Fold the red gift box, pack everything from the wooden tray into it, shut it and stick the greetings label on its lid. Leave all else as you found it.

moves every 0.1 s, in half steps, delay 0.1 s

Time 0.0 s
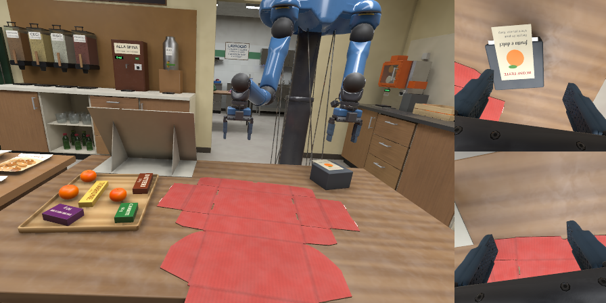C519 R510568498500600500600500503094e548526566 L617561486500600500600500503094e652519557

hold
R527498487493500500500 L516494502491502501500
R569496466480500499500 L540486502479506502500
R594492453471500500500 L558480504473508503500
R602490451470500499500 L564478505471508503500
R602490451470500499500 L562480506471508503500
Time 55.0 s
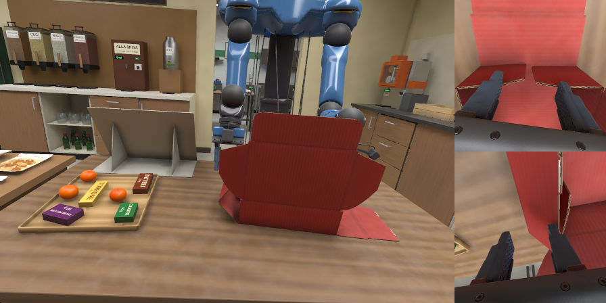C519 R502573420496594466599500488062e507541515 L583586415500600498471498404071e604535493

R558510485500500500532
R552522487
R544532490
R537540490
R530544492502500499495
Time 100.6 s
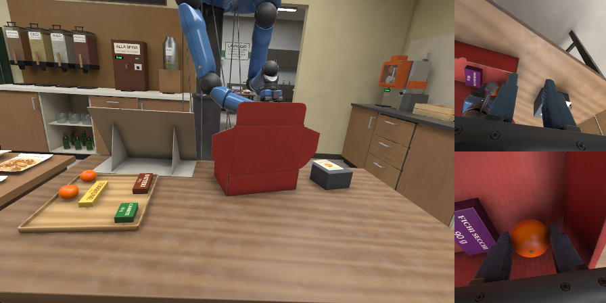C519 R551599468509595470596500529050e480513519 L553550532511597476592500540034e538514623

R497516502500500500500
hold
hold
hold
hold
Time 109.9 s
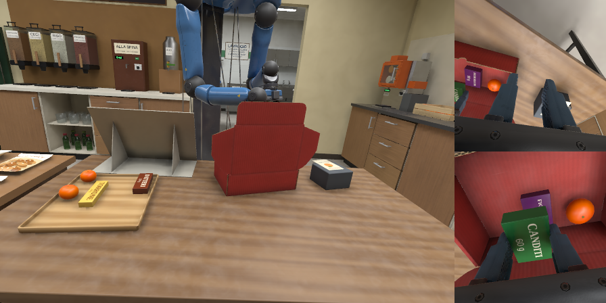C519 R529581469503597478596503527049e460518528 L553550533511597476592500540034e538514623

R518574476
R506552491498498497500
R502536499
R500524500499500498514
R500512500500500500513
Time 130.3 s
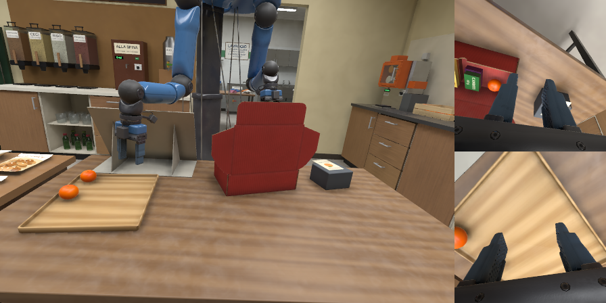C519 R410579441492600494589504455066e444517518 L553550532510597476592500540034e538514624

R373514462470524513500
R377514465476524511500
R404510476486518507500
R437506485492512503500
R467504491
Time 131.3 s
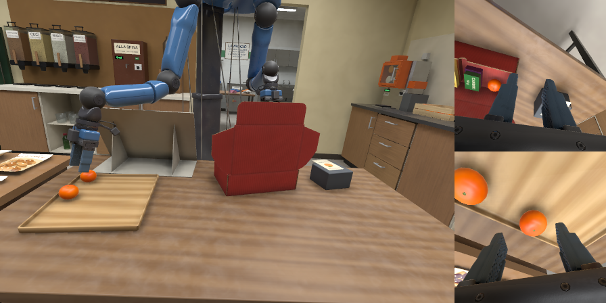C519 R378583431481595476578500437066e434514510 L553550533511597476592500540034e538514623

R476556468
R474566465
R477566470
R485552478498502501500
R492532488
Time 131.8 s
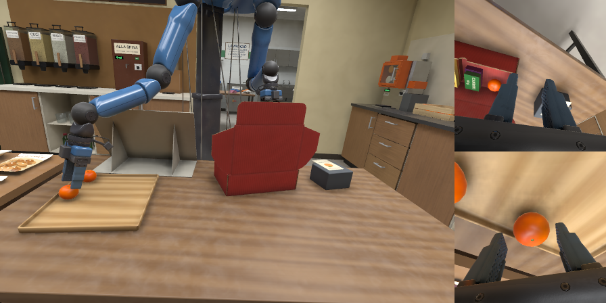C519 R372598424481595476577500437066e424506496 L552550532511597476592500540034e538514623

R498514497
hold
hold
R500502500500500500479
R500502500
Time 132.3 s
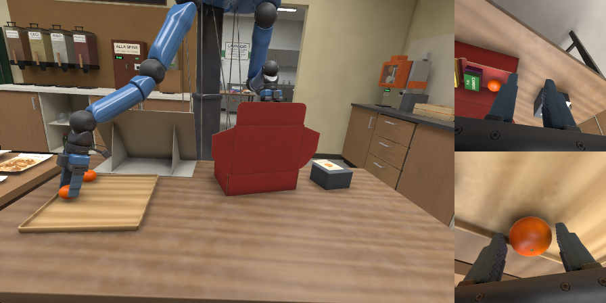C519 R372601423480595476577500436066e423504493 L553550533511597476592500540034e538514624

hold
hold
hold
hold
hold
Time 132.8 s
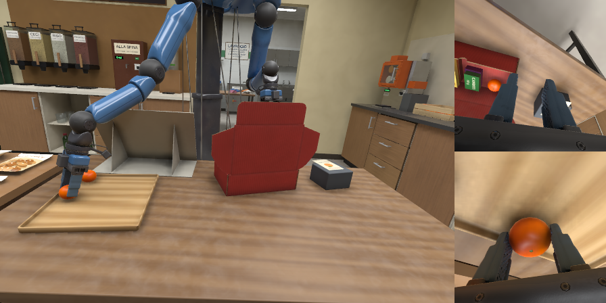C519 R372601423480595476577500436052e423504494 L552550532511597476592500540034e538514623

hold
R499458496500500500491
R499418491
R509402489500496500500
R538410481502490499500
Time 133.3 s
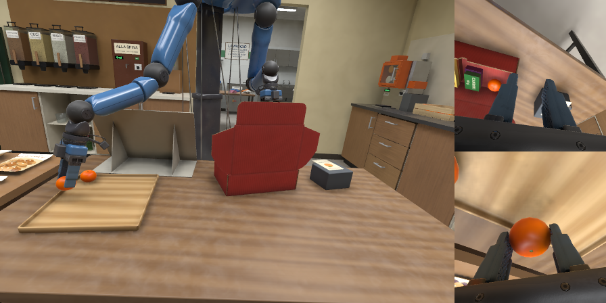C519 R373587422481595476578500437051e427508499 L552550532511597476592500540034e538514623

R570424479502484499500
R603452496502482499500
R625476514503482498500
R634488528502482499500
R633488533502482499500
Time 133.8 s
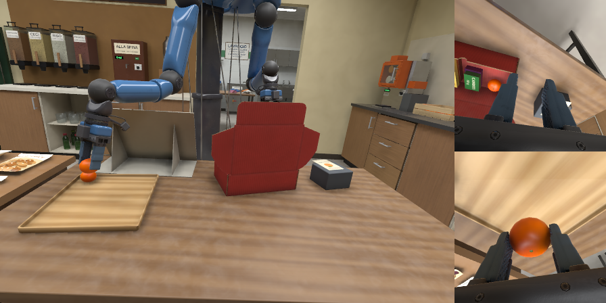C519 R400575422485596475587500450051e441515510 L552550532511597476592500540034e538514623

R632490539502482499500
R632492541502480499500
R630494543501480497500
R631496544501482497500
R632496546501482497500
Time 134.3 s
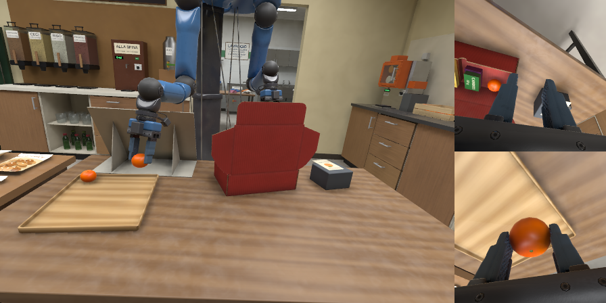C519 R432573432490596474593500464051e449518525 L553550533511597476592500540034e538514623

R631494547501482497500
R629494548502482499500
R629496548502480499500
R629498548501480497500
R629498548501482497500
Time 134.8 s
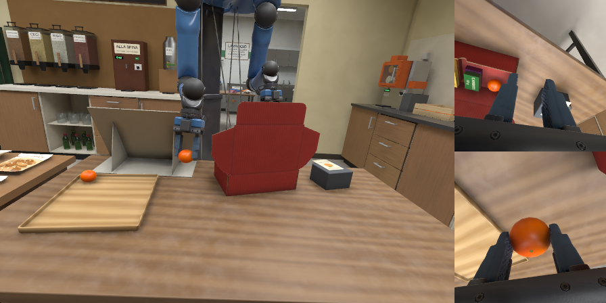C519 R471572446495596473598500482051e450519538 L553550533511597476592500540034e538514623

R628498551499482498500
R628498551499480498500
R630500553501480497500
R628502554501482497500
R627502556501482497500
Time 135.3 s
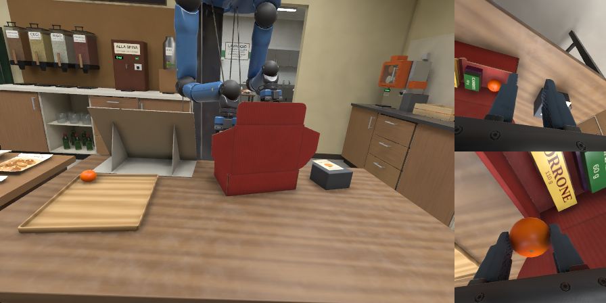C519 R502572459499596472600500498051e449519536 L552550533511597476592500540034e538514623

R626506558499482498500
R623508561499482498500
R621514565501482497500
R613524571499482498500
R596546570499484498500
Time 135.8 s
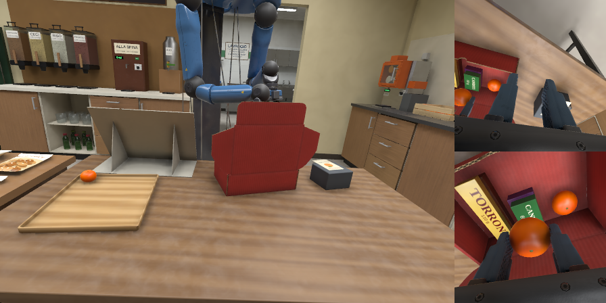C519 R538576477505595470599500516051e463518528 L553550532511597476592500540034e538514623

R560584553499482498500
R528604531499482498500
R509588513499486498500
R502560503499492498500
R500540500
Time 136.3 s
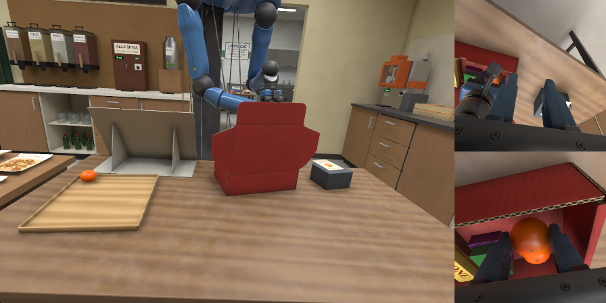C519 R546597485508595470596500528051e469517528 L553550533511597476592500540034e538514623

R500526500502498499514
R501512502500500500513
R501502502500500500500
hold
hold
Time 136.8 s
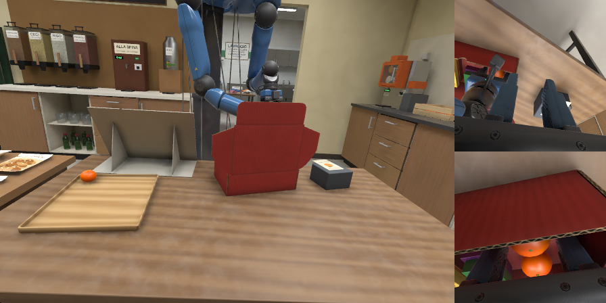C519 R546601485509595471596500529064e471516527 L553550533511597476592500540034e538514624

hold
hold
hold
R501444494501500502500
R497392485504498507500
R478386467510488515500
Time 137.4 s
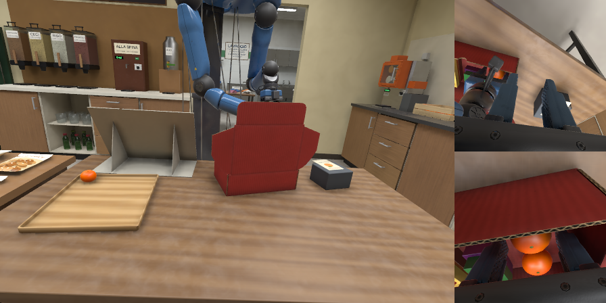C519 R546597485509595471596500529064e469517527 L553550532511597476592500540034e538514624

R452408450515478522500
R417442445516474520500
R389474450517474515500
R372492456518472509500
R367496464516472506503
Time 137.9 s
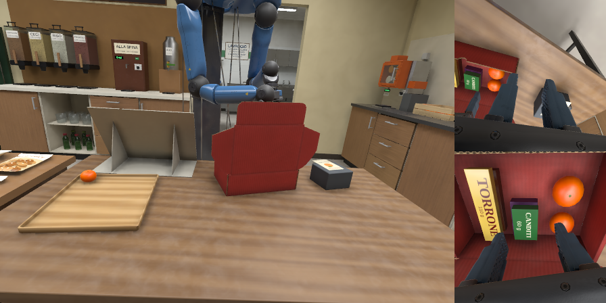C519 R526576472499599486587508549064e460518527 L553550532510597476592500540034e538514624

R366496470514472503500
R370498472513472498500
R370500475514472495500
R370502475513472494500
R368502476509472492500
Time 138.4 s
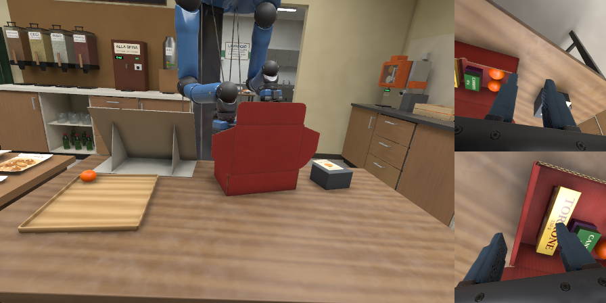C519 R491576464503600500570498571067e451519534 L552550533511597476592500540034e537514624

R369502477508472490500
R367502479508472490500
R367502479505472489500
R369502477502472489500
R369504477501472487500
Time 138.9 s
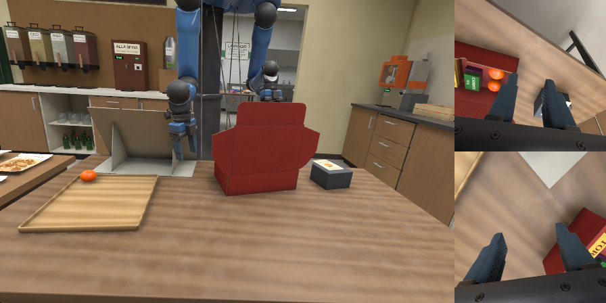C519 R455576458514599508548486586067e451519531 L552550533510597476592500540034e538514624

R367504479499472488500
R367504481498472489500
R366504484494472492500
R364504488493472493500
R363506491491470494500
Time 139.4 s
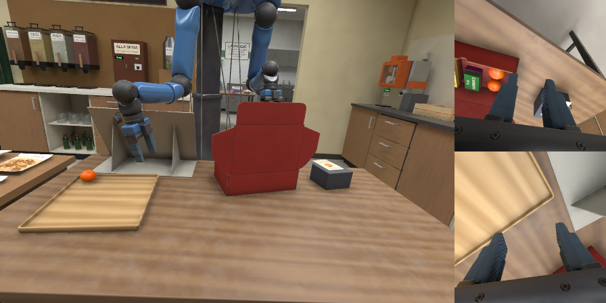C519 R424577453522597511525484595067e444517519 L553550532510597476592500540034e538514624

R364508495489470495500
R362510506485472503500
R363510518481474508500
R363510518484472508500
R370510511488472508500
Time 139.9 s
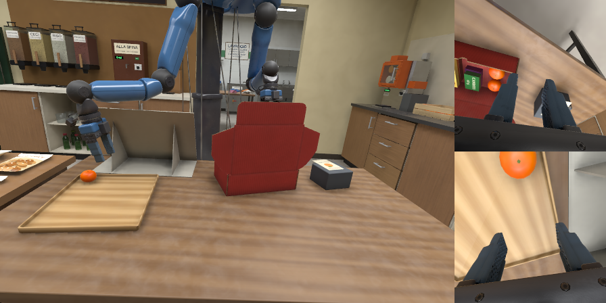C519 R383580454521598504496497600067e424510507 L552550532510597476592500540034e538514623

R397508502493478507500
R432506495498486504500
R465502495
R488498496501498502500
R500498500
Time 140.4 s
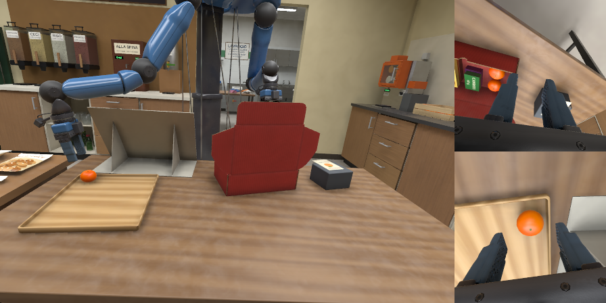C519 R363582454518598503482500598067e412503501 L552550532511597476592500540034e538514624

hold
hold
hold
R513532501
R528562503
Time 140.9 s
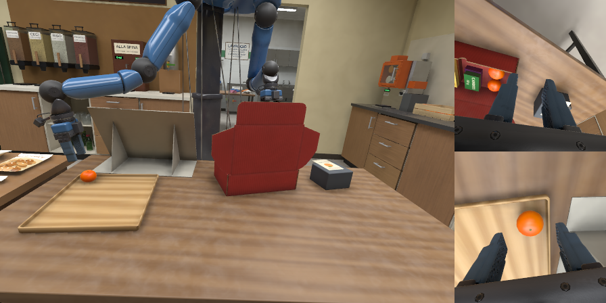C519 R364582454518598503482500598067e412503501 L553550533511597476592500540034e538514624

R532574505498500501500
R527570504
R518554502
R510536500
R503518501
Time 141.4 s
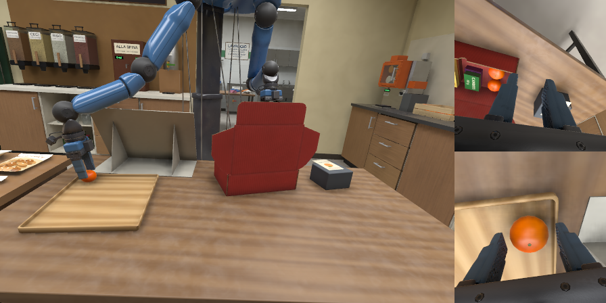C519 R371600454517598503482500598067e412502499 L553550532511597476592500540034e538514623

R500504500
hold
R500500500500498500479
hold
hold
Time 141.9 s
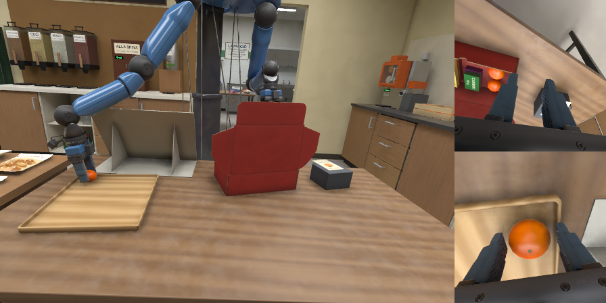C519 R371602455517598503481500598067e411501498 L553550533511597476592500540034e538514624

R500500500
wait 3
R500500500500500500492
hold
hold
R500462493500502500504
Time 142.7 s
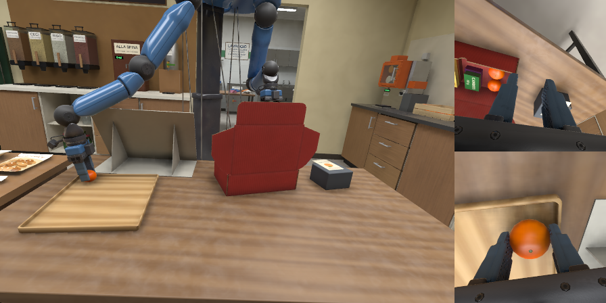C519 R371602454517598503481500598050e411501498 L553550533511597476592500540034e538514623

R500422483
R507406471500504500500
R523408448500512500500
R547420430500520500500
R582450432498526501500
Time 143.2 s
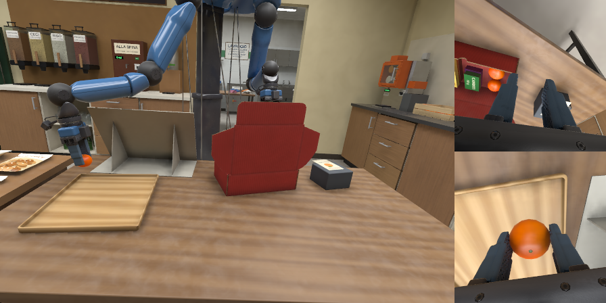C519 R376579443516599501490501600051e420506500 L553550533511596476592500540034e538514623

R612474451498530501500
R630486475497530499500
R637488492497530499500
R636490505497532499500
R636492512497532499500
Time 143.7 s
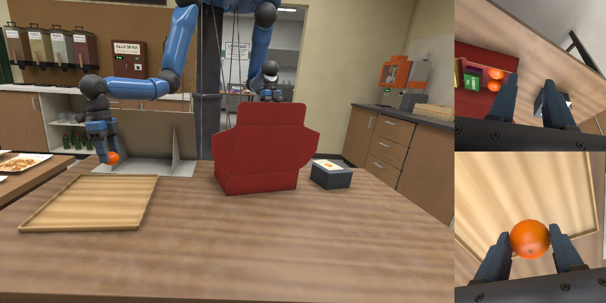C519 R410575437514599494519503598051e439515511 L553550532511597476592500540034e538514623

R635494518498530497500
R633496521498530497500
R633496521498532497500
R634496523497532495500
R633496526497530495500
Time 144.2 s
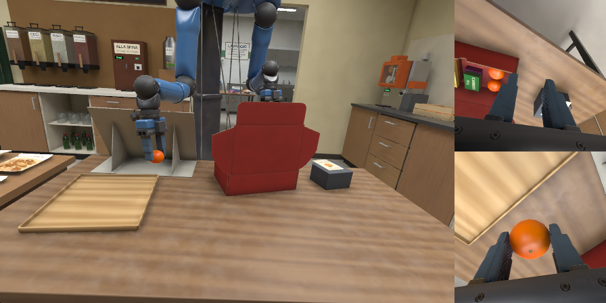C519 R443573442513599489544504590051e449518525 L552550532511597476592500540034e538514623

R633496529495530496500
R633498529497530495500
R632500531497530495500
R631500533497528495500
R631502537496528493500
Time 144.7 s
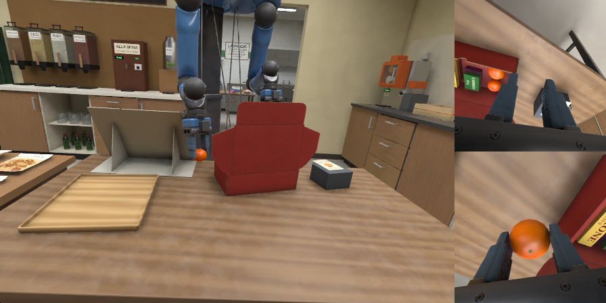C519 R482573451510598481570506572051e450519537 L553550533511597476592500540034e538514623

R630506543497530492500
R626510550498528494500
R621512558498526494500
R612520569497524492500
R601528582497522492500
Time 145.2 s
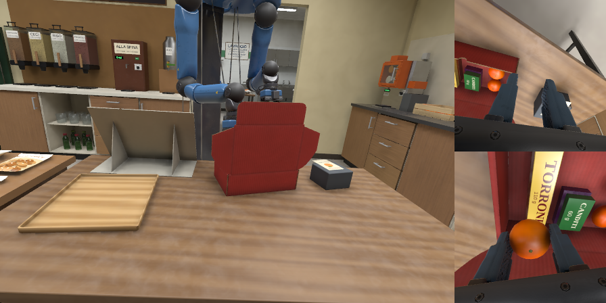C519 R512575464509597476585505553051e450519535 L553550532511597476592500540034e538514623

R583546587498522494500
R546580572498524494500
R518602548497524492500
R504588524498520494500
R501562504498512497500
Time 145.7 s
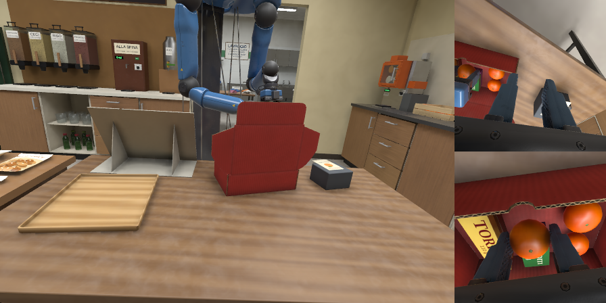C519 R527594481509595471594501533051e452519533 L553550533511597476592500540034e538514623

R501542497499506498500
R500528500499502498514
hold
hold
hold
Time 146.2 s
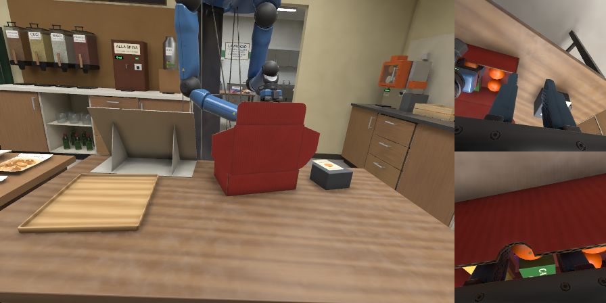C519 R527602481509595470596500529065e454519532 L552550533511597476592500540034e538514623

R500500500
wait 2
R500450500
R502400499499498498500
R503382498489488491500
R504382492478478481500
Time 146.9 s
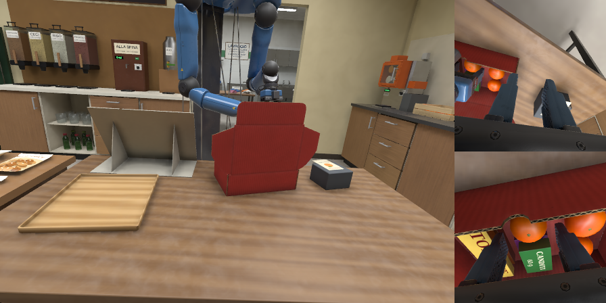C519 R527589481511594469595499531065e448519535 L553550532510597476592500540034e538514623

R499382481470474477500
R497380471463472474500
R495380465460472474500
R494378463460474476500
R493378464457474479500
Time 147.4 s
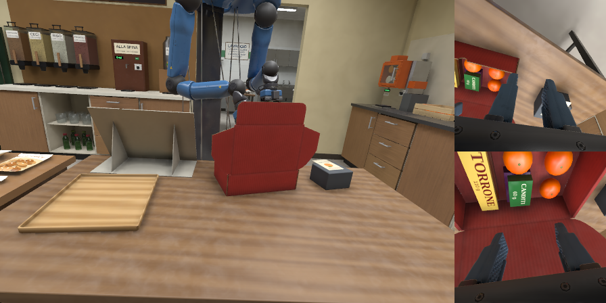C519 R527556475541576449583492555065e432516545 L552550533511597476592500540034e538514623

R493382464457476479500
R493406471464484483500
R495436482475492488500
R499468491487496495500
R499490496
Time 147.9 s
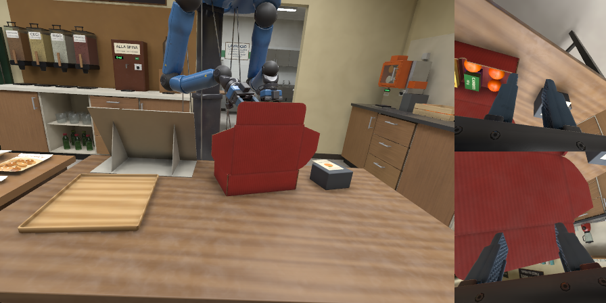C519 R525532468559551437573500568065e427514552 L552550533511597476592500540034e538514623

hold
hold
L500500500
R498506501e498506501 L500506500e500506500
R500518500e498518501 L500518500e500518500
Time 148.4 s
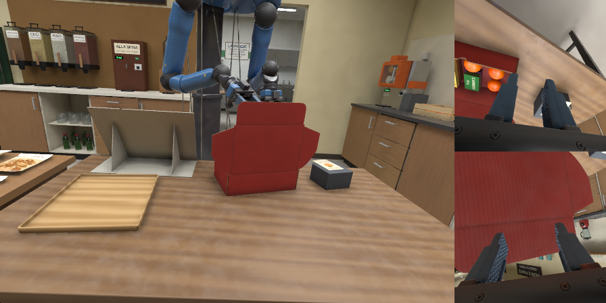C519 R525533468559550437573500569065e427514552 L553551532511596476592500540034e538514623

R500530500e498532501 L500530500e500532500
R500540500e498540501 L500542500e501540502
R500550500e498542501 L500550500e499542503
R500550500e498540501 L500548500e499540503
R500544500e498540501 L500542500e501540502
